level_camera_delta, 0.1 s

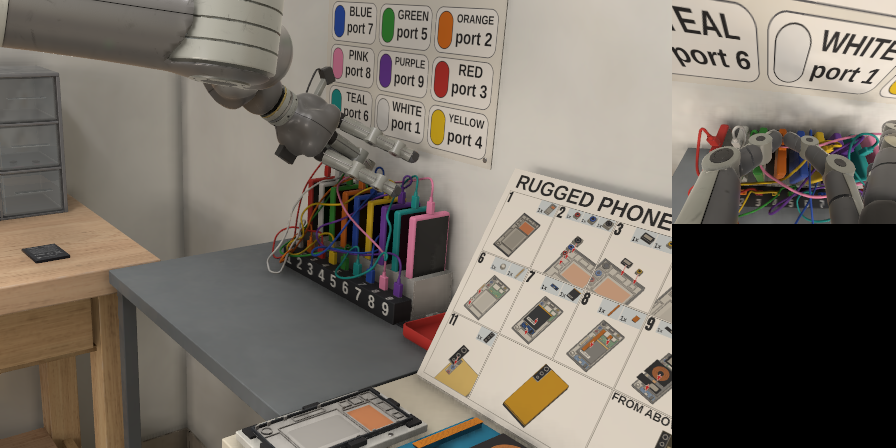R 49 272 1250, 69 57 44, 58 -8 -81, 0, tips 0 -14 175, 30 123 159, 0 9 176, -30 122 159. Base. Camera 473, 1 29 96, 100 -4 0

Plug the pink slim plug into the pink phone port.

R500501500500500500499t500503498i500499501m500496498r500500500 B500500500
